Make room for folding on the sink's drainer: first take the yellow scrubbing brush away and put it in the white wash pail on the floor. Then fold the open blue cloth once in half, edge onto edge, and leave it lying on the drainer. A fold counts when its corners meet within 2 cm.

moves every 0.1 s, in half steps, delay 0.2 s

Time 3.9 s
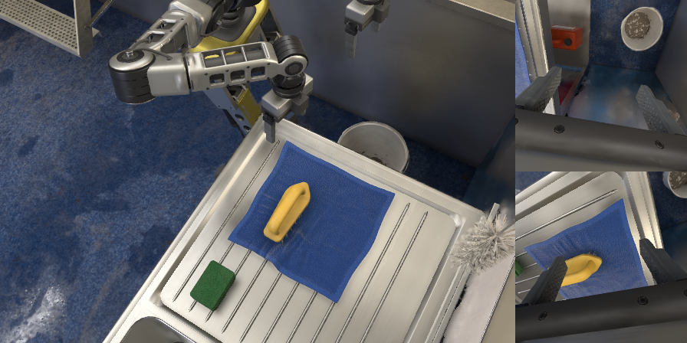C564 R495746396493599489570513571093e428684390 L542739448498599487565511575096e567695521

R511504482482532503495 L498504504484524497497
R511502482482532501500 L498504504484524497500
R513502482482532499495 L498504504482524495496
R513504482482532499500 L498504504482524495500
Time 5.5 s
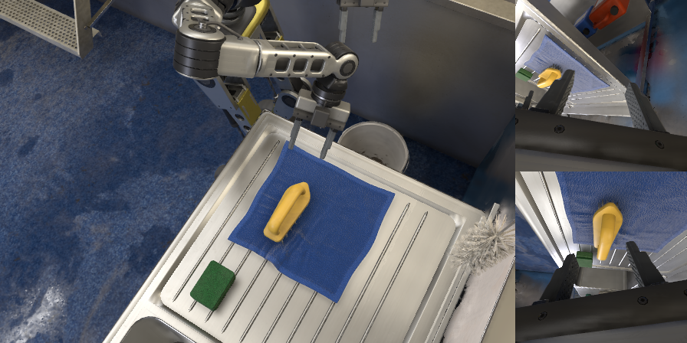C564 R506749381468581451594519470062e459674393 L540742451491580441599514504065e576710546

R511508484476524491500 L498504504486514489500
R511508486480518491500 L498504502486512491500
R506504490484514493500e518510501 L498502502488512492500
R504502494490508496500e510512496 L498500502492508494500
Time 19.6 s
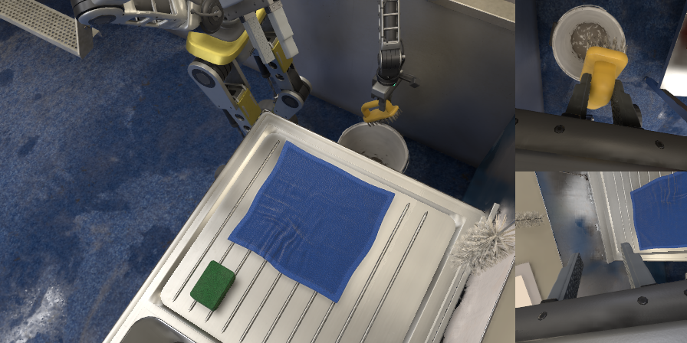C564 R495661376536571439436566540050e414660416 L575858479506599490437496422026e563751533

L500506500502504498500
L500500500
hold
hold
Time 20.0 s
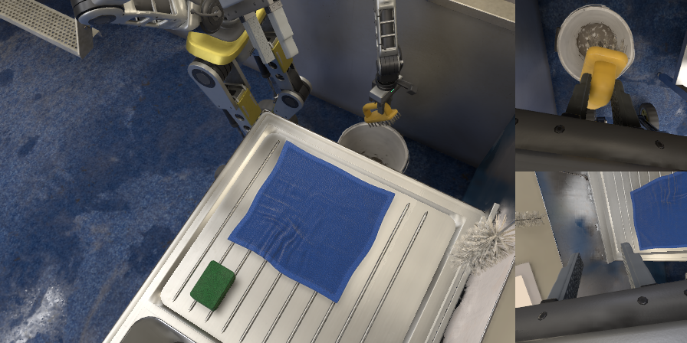C564 R495661376536571439436566540050e414660416 L576863480508599493430500428026e560754531

R500502500 L500500500
R500506500 L500506500
R500512500e500512500 L500512500e500512498
R500520500e502522502 L500518500e504518500
R500524500e502528502 L500524500e504524500
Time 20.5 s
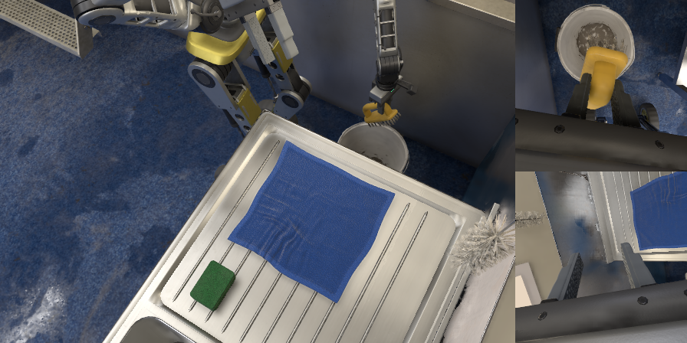C564 R495662376536571439436566540050e414660415 L576864480508599493430500428026e559755531

R500530500e502530500 L500530500e502530500
R500536500e500536500 L500536500e500536500
R500542500e498540500 L500542500e498542498
R500548500e496544498 L500546498e494546498
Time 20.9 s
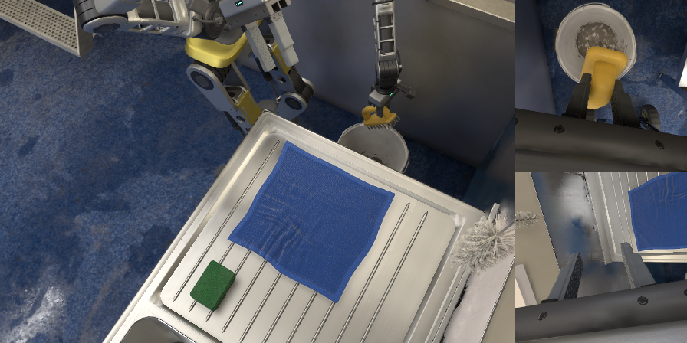C564 R495667376536571439436566540050e414666415 L576869480508599493430500428026e560760531

R500548500e498544498 L500546500e494546498
R500544500e498542500 L500542500e498542498
R500542500e500540500 L500540500e498542500
R500536500e500538500 L500536500e502538500
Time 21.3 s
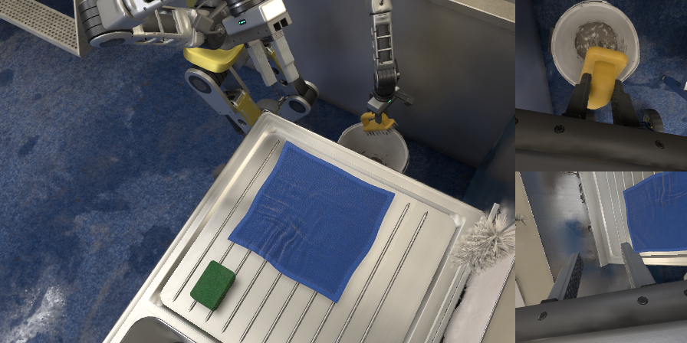C564 R495678376536571439436566540050e414676415 L575880480508599493430500428026e559770530

R500536500e500538500 L502536500e502536500
R500538500e500538500 L502538500e500538500
R500538500e500538500 L500538500e500538500
R498538500e500540500 L500538500e500538500
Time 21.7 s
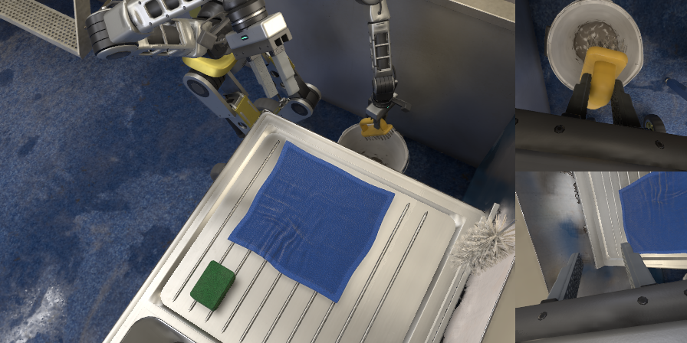C564 R495686376536571439436566540050e414684415 L576888480508599493430500428026e558779530

R498538500e500540500 L500536500e502538500
R500538500e500538502 L500536500e502538500
R500540500e500538500 L500538500e500540500
R500540500e500538500 L500540500e498540500
